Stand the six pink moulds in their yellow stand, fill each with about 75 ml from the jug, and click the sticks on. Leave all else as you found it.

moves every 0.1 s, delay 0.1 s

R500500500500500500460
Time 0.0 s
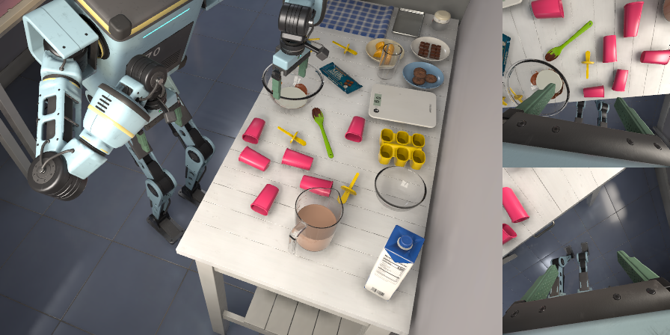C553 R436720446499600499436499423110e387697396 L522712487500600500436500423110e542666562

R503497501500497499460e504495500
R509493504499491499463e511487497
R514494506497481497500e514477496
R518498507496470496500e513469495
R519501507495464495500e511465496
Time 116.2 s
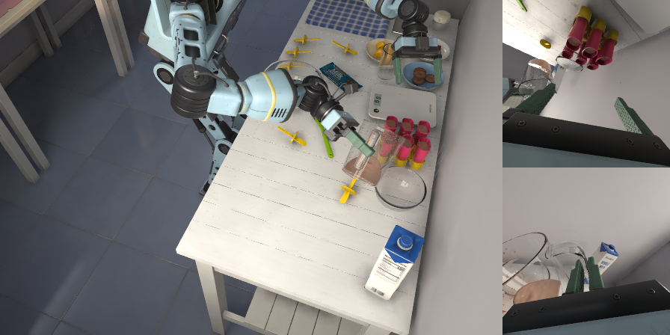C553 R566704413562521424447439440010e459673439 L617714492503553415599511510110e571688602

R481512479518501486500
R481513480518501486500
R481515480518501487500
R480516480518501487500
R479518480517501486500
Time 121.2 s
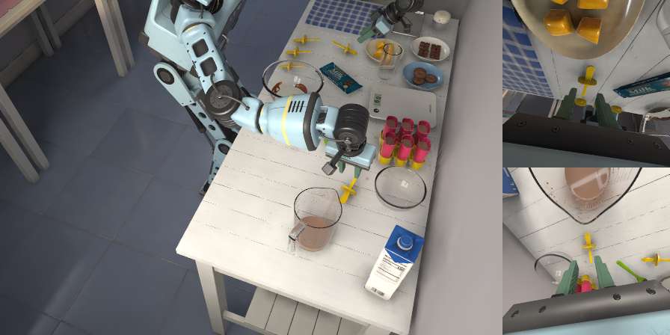C553 R561731422514598515414505551031e482689446 L595747592443579522463500407035e581685640

R506536503502503502500
R503525501
R501513500
R500504500500500500500
hold
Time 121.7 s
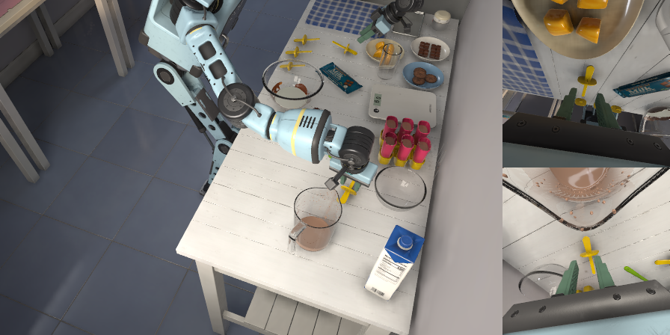C553 R563745424512598518416500554031e489695450 L595747592443580522464500407035e581685640

hold
R500513503500500500505
R500526505500499500500
R500533506
R501533506e499511504
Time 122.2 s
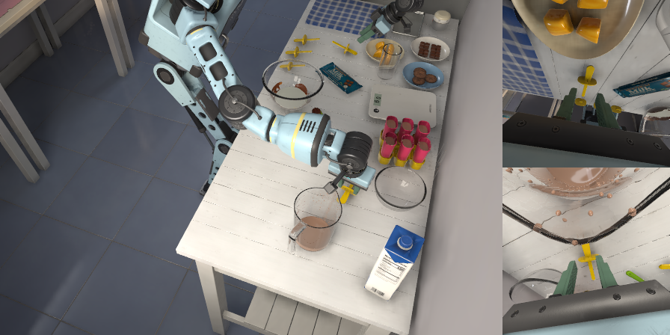C553 R563752425512598518416500554036e489697451 L595747592443579522464500407035e581685640

R501529505
R501522503
R501513502
R500504500
hold
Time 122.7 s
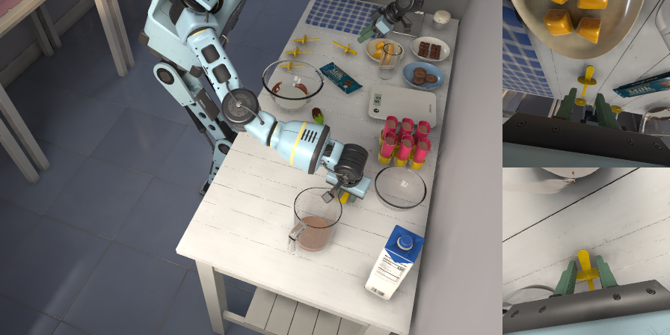C553 R564764427512598519416500554036e490702454 L595747592443580522464500407035e581685640

hold
R500500500500500500465
hold
hold
hold
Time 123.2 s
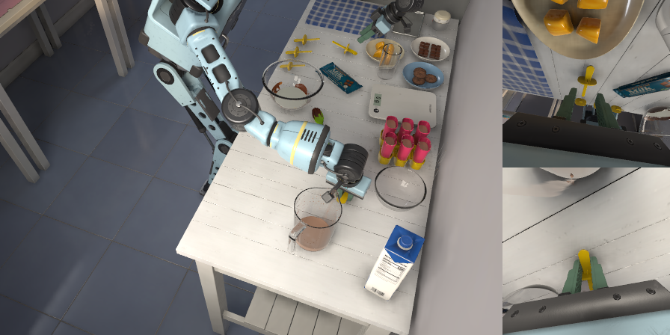C553 R564764427512598518416500554015e490702453 L595747592443579522464500407035e581685640

R500498500
R499487500
R497474502500501500500
R491467507499508500500
R483466514500516500500 L500500500
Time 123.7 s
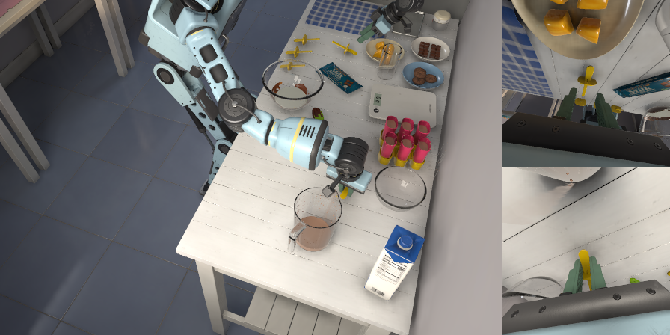C553 R562755428512598517419501558015e485700450 L595747592443579522464499407035e581685640

R475477520501523500500
R469495525501530500500e450499487
R471513525501529500500
R479528518502519500500
R489535510502510500500
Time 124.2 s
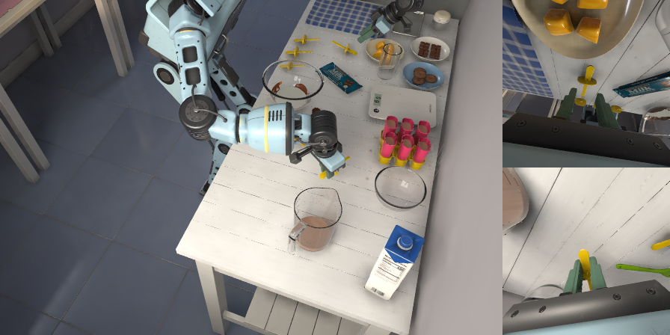C553 R549753439519598510450501587015e464700444 L595747592443580522464499407035e581685640

R495531504
R499520502
hold
hold
hold
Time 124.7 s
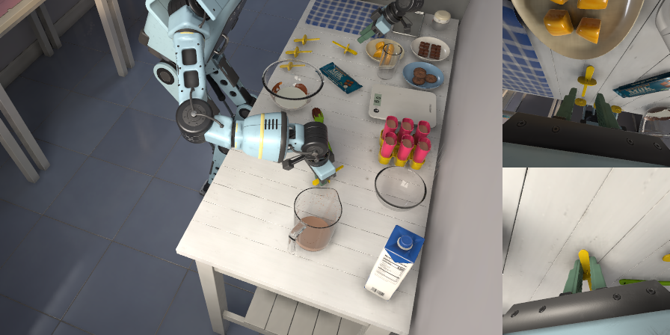C553 R547764441519598510455500589015e460704446 L595747592443580522464500407035e581685640

hold
R500500500500500500521
hold
hold
hold
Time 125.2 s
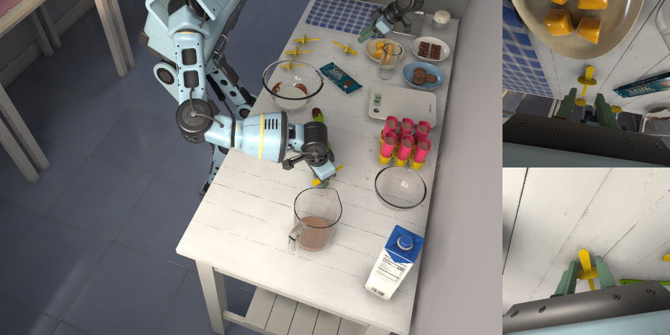C553 R547764441519598510455500589036e460704445 L595747592443580522464500407035e581685640

R499495499
R496482498
R493467496502500496500
R489454494506500489500
R485453493509500482500e456467491
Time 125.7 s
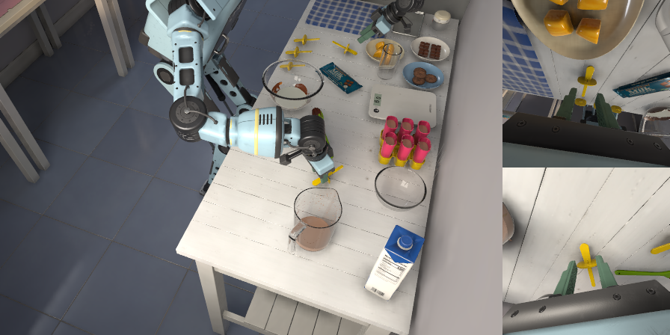C553 R545753439524596512455500589036e457700444 L595747592443579522464499407035e581685640

R485463493511500478500e452464495
R486471494512500477500e456463499
R491483494512500477500e467467501
R498505497510500480500
R503520499507500485500
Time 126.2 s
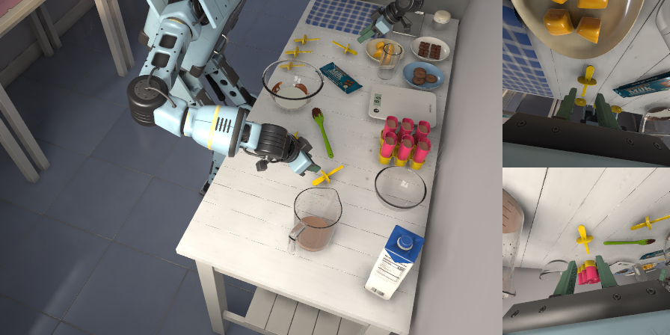C553 R539739436561572531454500589036e434681442 L595747592443580522464499407035e581685640

R505524501
R504518502
R502508502
R500502501500501500500
hold
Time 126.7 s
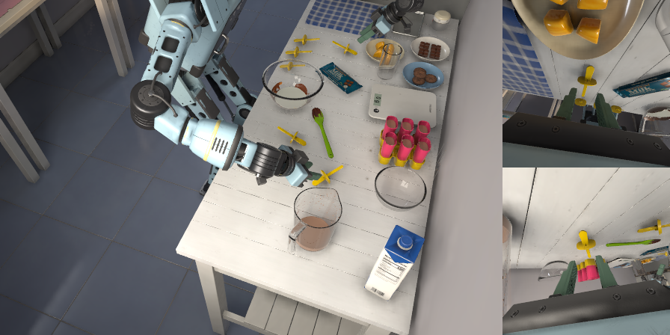C553 R540746437566568533455500589036e435686442 L595747592443580522464500407035e581685640

R500500500
R503505501
R507516504
R510525507
R513529509
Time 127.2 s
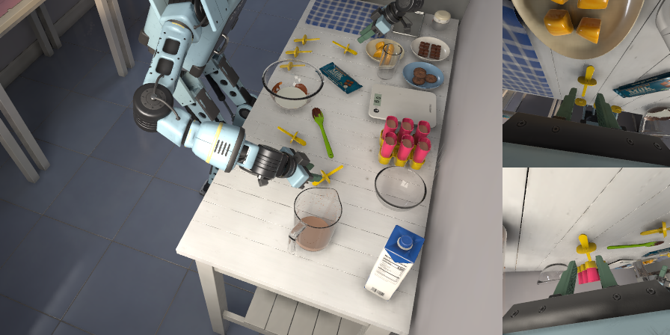C553 R542751438566568533455500589036e436689443 L595747592443580522464500407035e581685640

R513528508
R511523507
R507515504500500500500
R503508502
hold
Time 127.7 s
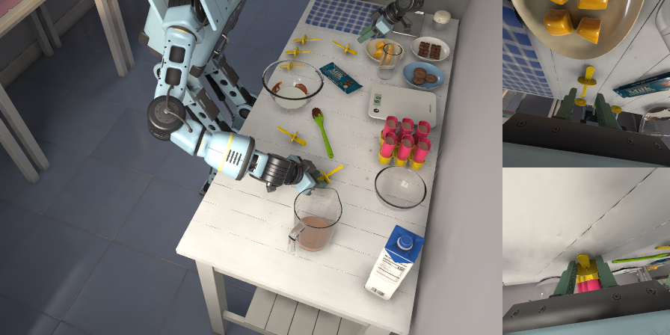C553 R547763441566567533455500589035e442701445 L595747592443580522464500407035e581685640

hold
R500500500500500500465
hold
hold
hold
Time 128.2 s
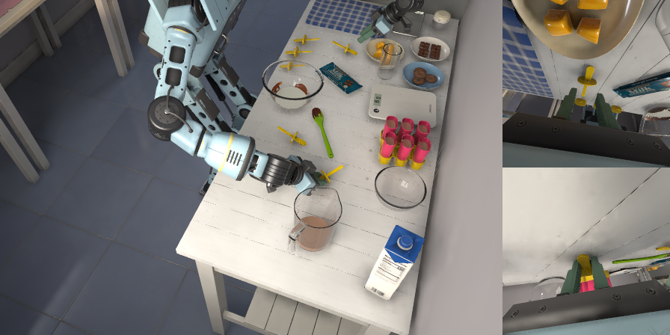C553 R547763441566567533455500589016e442701445 L595747592443580522464500407035e581685640

hold
hold
R500494500
R501481500
R503465500
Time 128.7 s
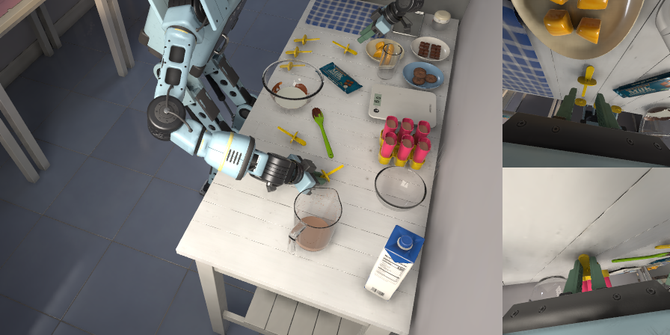C553 R548759442566567533455500589015e441699444 L595747592443579522464500407035e581685640

R505450502
R511443504497497498500
R519443506488492494500
R525450507479487490500
R529460507472483487500
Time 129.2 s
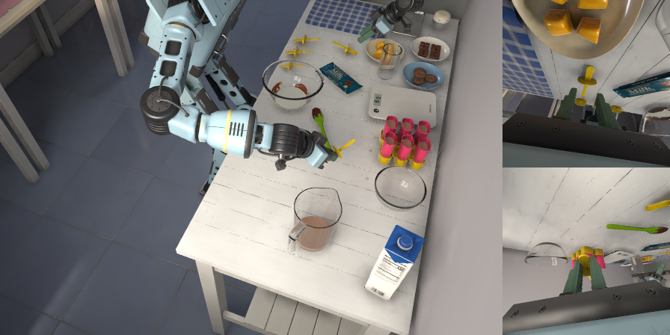C553 R554734443568567530448514584015e441690442 L595747592443579522464500407035e581685640

R531471508469481487500
R531477508468481488500
R531482508467481489500
R531485508466481489500e525506501
R531487508465482491500
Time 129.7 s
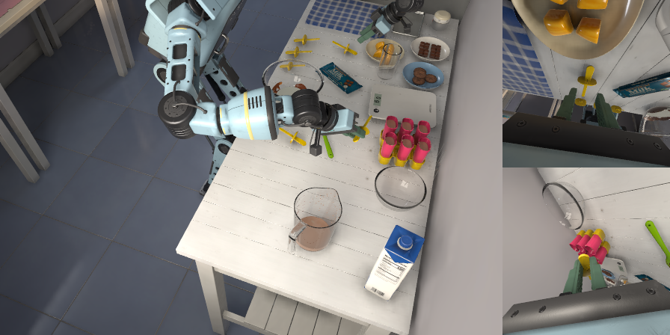C553 R571720448574565516434566537015e452694442 L595747592443579522464500407035e581685640

R531489508465482492500
R531491508465482493500
R531492508464483495500
R532492508464484496500
R532493508463484497500
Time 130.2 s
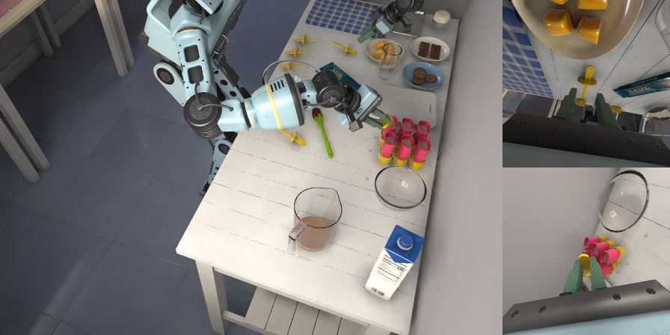C553 R588714452580560500444575464015e468697444 L595747592443580522463500407035e581685640

R532495507463484498500
R532496506464485499500e530495508
R533498507464485501500e531493509
R535500507463486502500e533494512
R536505506467488502500
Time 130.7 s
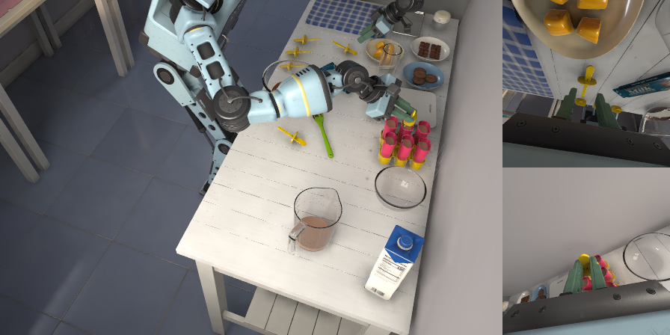C553 R606712456583554485465530411015e485696449 L595747592443579522464500407035e581685640

R537510505477492502500
R533515502488496502500
R524516500495498500500
R514514498
hold
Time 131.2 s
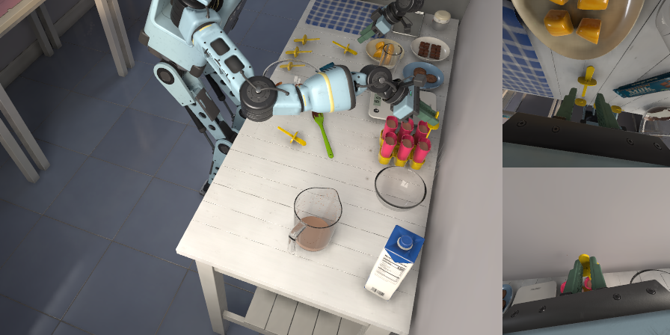C553 R623718458584550478475499403015e501696458 L595747592443579522464500407035e581685640

hold
hold
R500501500
R500505500500500501500
R499513500498500502500
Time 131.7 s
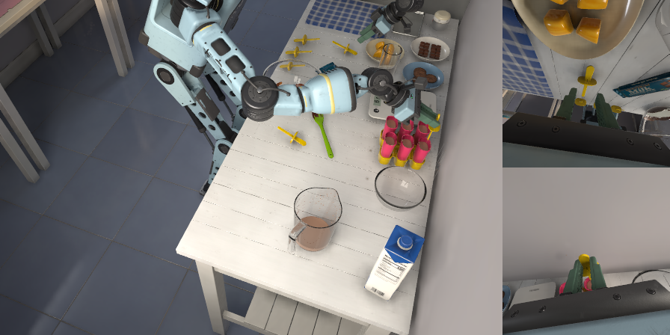C553 R624720457584550478475500403015e502697459 L595747592443580522464500407035e581685640

R498521499
R498526499
R499527500e499509503
R499525500499500500500
R500522500
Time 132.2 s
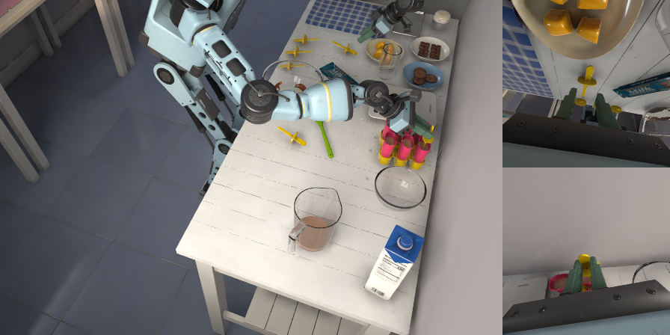C553 R623733457583551477475497403015e501702461 L595747592443580522464500407035e581685640

R500518501
R500512500
R500511500
R500511500
R499513500
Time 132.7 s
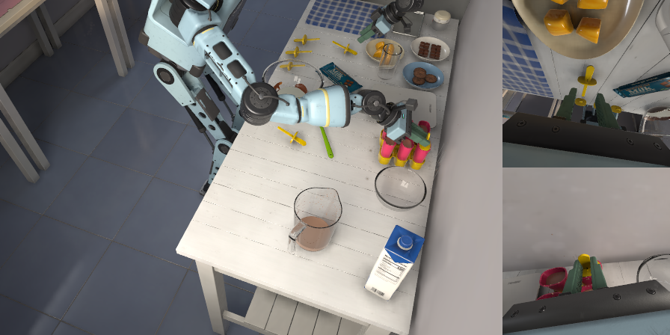C553 R623739457583550477475497403016e501705462 L595747592443580522464500407035e581685640

R499515500501500502500
hold
R499512500
R499506500
R499501500
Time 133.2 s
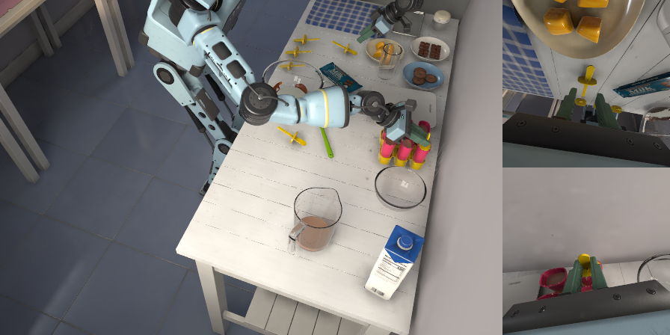C553 R623739457584549477475497403016e501705463 L595747592443579522464500407035e581685640

R499497500
R499495500
hold
hold
hold
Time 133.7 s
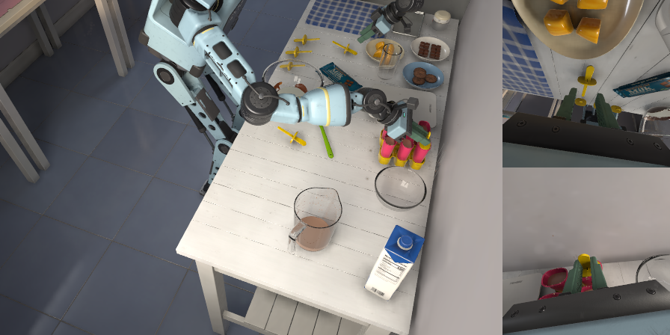C553 R623738457583551477475497403016e501704462 L595747592443580522464500407035e581685640

hold
hold
R500502500
R500504500
R500504500
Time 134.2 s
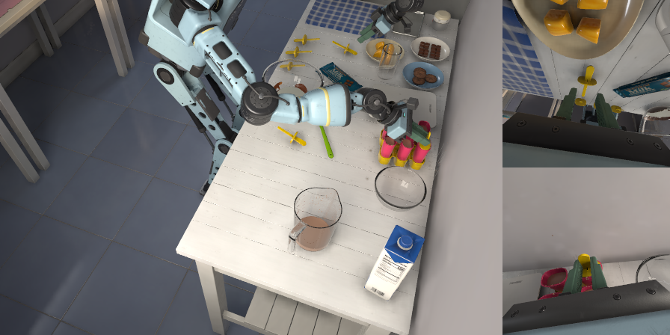C553 R623738457583551477475497403016e501705462 L595747592443580522464500407035e581685640

hold
hold
R500500500500500500520
hold
hold
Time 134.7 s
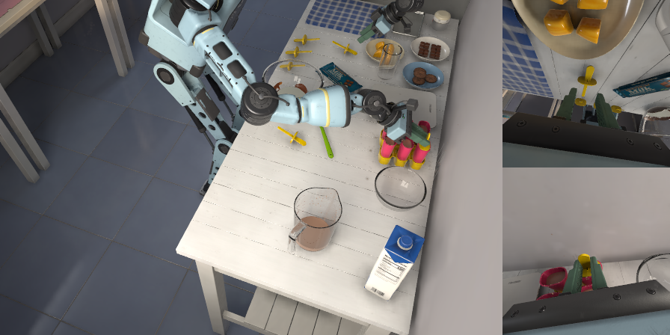C553 R623739457583551477475497403023e501705462 L595747592443580522464500407035e581685640

hold
R498499501
R489494504
R478486506
R469474507e474491478
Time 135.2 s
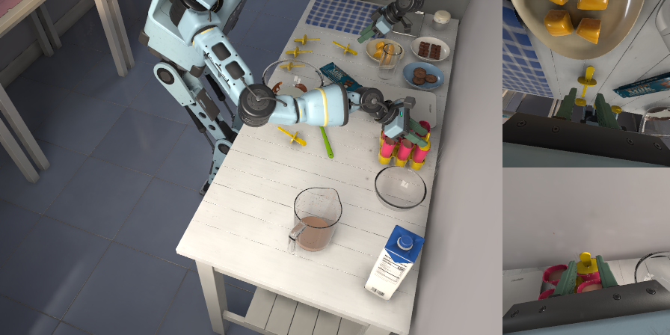C553 R618736458583551477475497403036e497705459 L595747592443579522464499407035e581685640

R462467509501500503500e472486477
R456473510508500514500e478485482
R452484511514500525500
R451496511517500531500
R451502511518500535500
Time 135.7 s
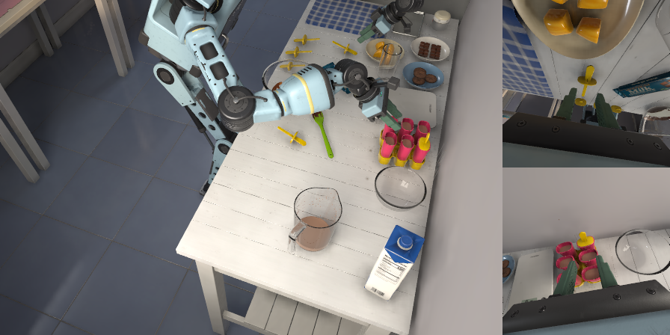C553 R594724463563577487474506404036e487696450 L595747592443579522464499407035e581685640

R452507511518501536500
R453508511517501537500e513484502
R453509511516502537500e515486504
R453509510515502537500e518493507
R453512510514502538500e518494508
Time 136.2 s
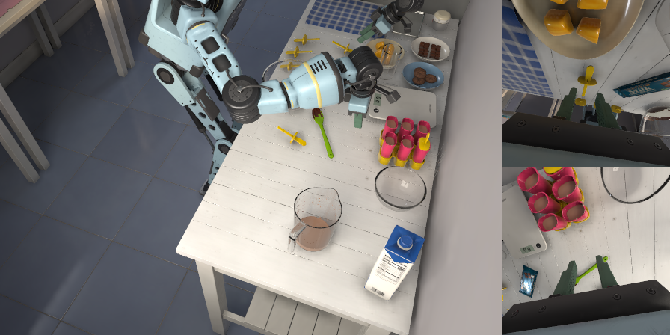C553 R571728468508599511464513408036e491689450 L595747592443580522464500407035e581685640

R455512509513502538500e517488507
R461511508510502534500e516486507
R468511506507502528500e514492507
R471512506506501525500e513495507
R473519506506501522500e511500507
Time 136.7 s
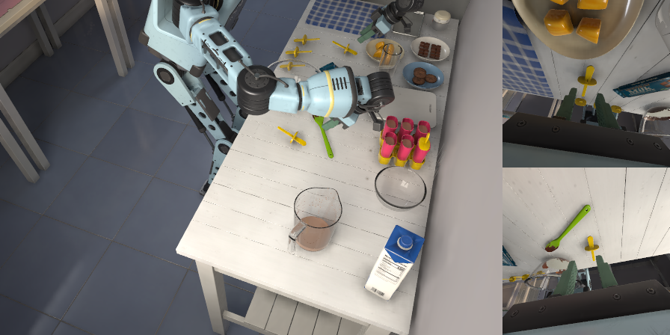C553 R550734473451582530455506411036e499685454 L595747592443580522464500407035e581685640

R475526507505500518500e507505506
R480527506502500511500e503506503
R488522504e500503501
R495512502500500500500
R499506501
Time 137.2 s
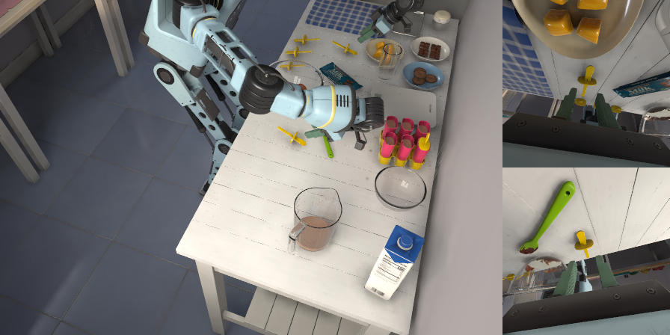C553 R539746475434567534454500411036e502686456 L595746592443580522464499407035e581685640

hold
hold
hold
hold
R495511503
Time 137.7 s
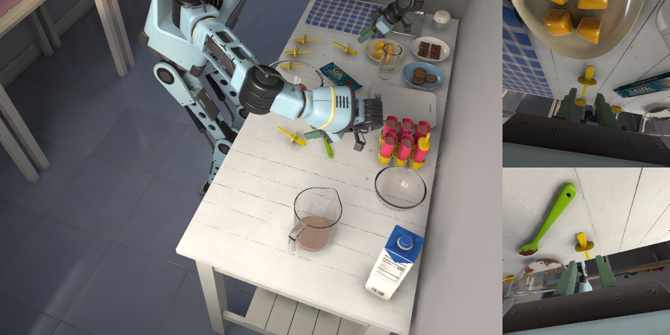C553 R539747475435568534454500411036e502686456 L595747592443579522464500407035e581685640

R489522507
R486528508
R486528508e494510498
R488525507e495508499
R491518505e496507499
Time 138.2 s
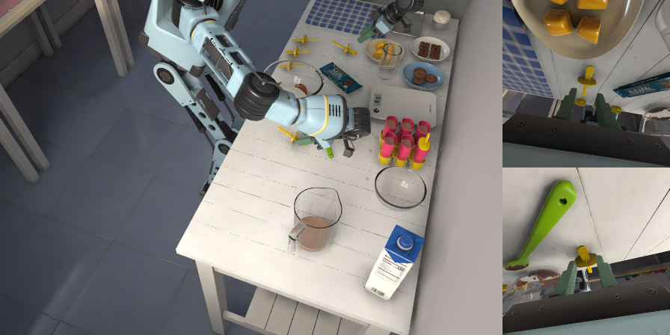C553 R533760479434567534454500411036e499691455 L595747592443579522464500407035e581685640

R495510503
R498504501
hold
hold
R500501500500500500464
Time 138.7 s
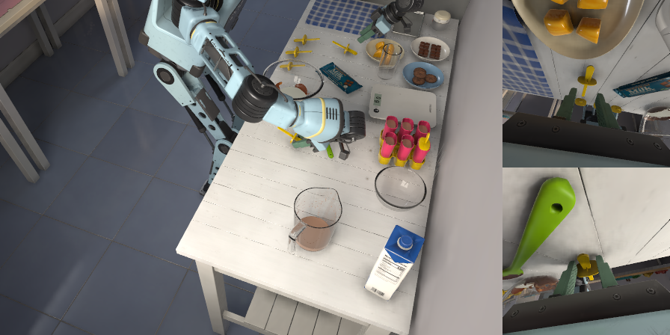C553 R531763480435568534454500411036e498693455 L595747592443580522464499407035e581685640

hold
hold
hold
R500499500
R500489500
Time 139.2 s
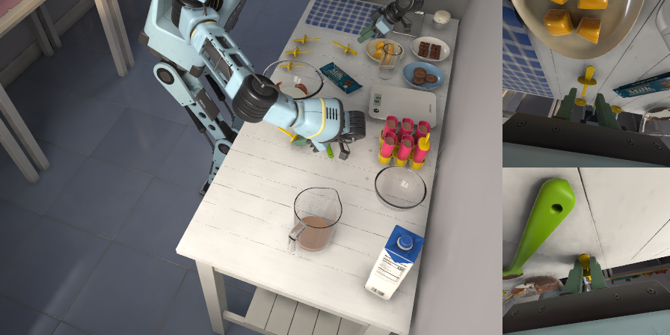C553 R531763480434568534454500411015e498693455 L595747592443580522464500407035e581685640

R501474500
R504458500
R508448500500500499500e498474493
R516446500499500494500e500465494
R526448499497500488500e500462496
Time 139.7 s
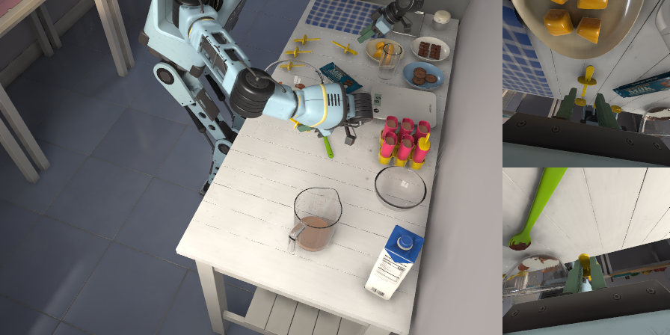C553 R534744480436569534454500411015e497685452 L595747592443579522464500407035e581685640

R538455499495500478500e499466497
R547463498493499469500
R553472497490499465500
R555479497489499464500
R557483497488498463500
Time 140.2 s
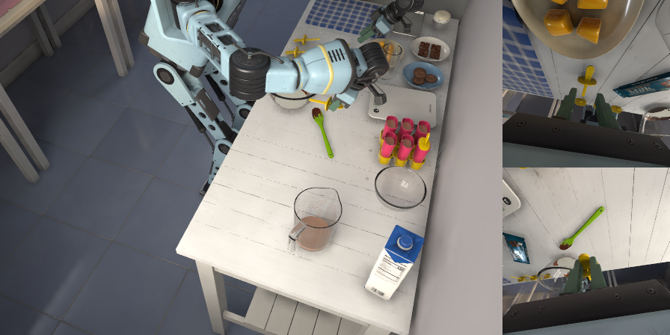C553 R561722479485597520459512409015e495667450 L595747592443579522464500407035e581685640

R558485496487498463500
R558487496487498464500
R558489496486498464500
R558491496484499464500
R558491496483499465500e508508504
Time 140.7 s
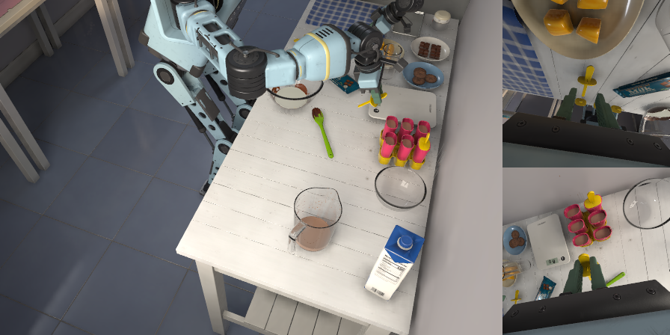C553 R589715477544590498471512405015e494667449 L595747592443580522464500407035e581685640

R555494496484499468500e513512507
R552497496485500470500e517519510
R548504496488500477500e521522514
R543512497492500486500e524521518
R534516496496501493500e522516518
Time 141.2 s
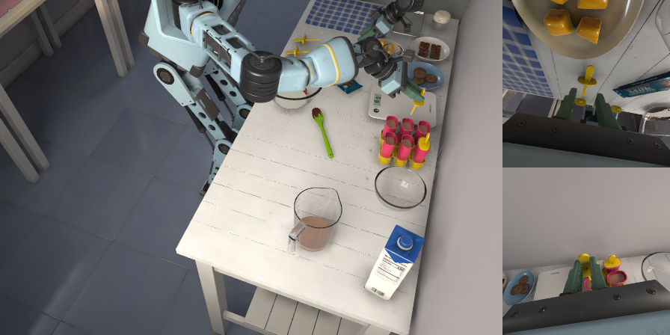C553 R618713475582554479475501403015e502674454 L595747592443580522464500407035e581685640

R522518497
R512514497
hold
hold
hold
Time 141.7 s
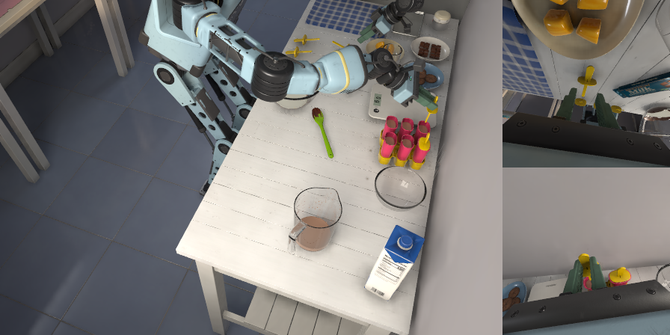C553 R626719474584550478474500403015e509679460 L595747592443579522464500407035e581685640

hold
R500501500
R500502500
hold
hold
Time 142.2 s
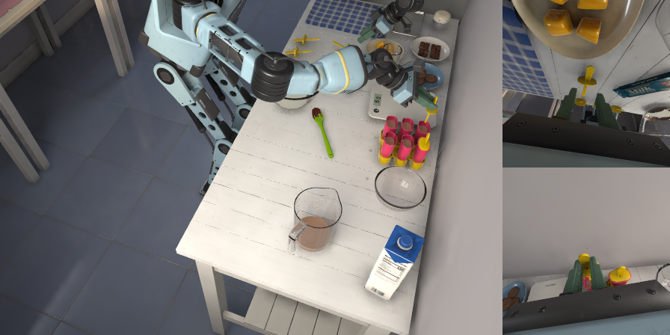C553 R626719474584550478474500403015e509680460 L595747592443579522464500407035e581685640

R500501500
R501509499498499500500
R501518499497499501500
R501524500
R500527500499500500500
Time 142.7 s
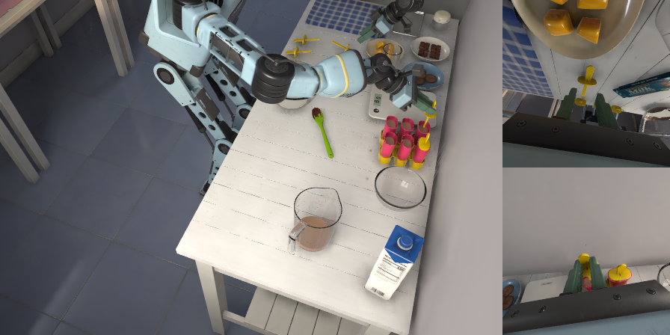C553 R627725474583550477475497403015e509682461 L595747592443580522464500407035e581685640

R500527500
R500524500e502510504
R500518500e502505503
R500514500e501507503
R500512500
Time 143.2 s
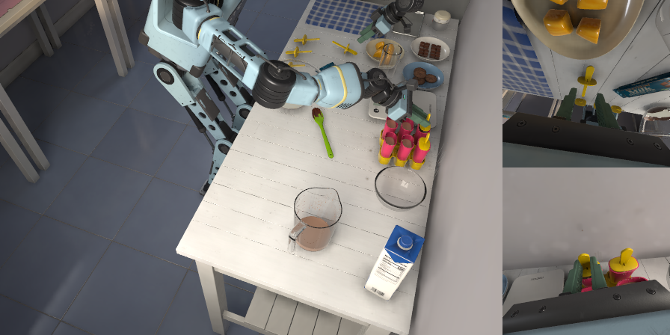C553 R627738474584550477475496403016e511689464 L595747592443580522464500407035e581685640

R500512500
R499511500
R499513500
R499514500
R499513500
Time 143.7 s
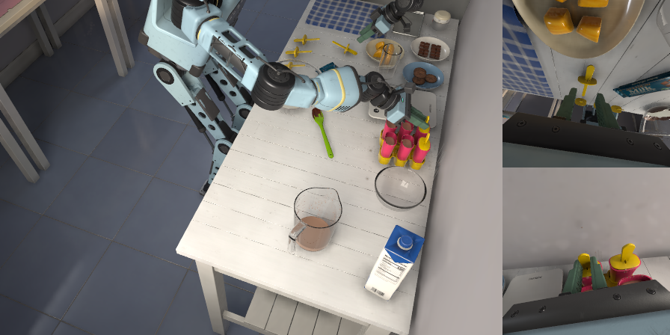C553 R627739474585548477475496403016e510691465 L595747592443580522464499407035e581685640

R499507499
R499501499
R499497500
R499495500500500502500
R500494500
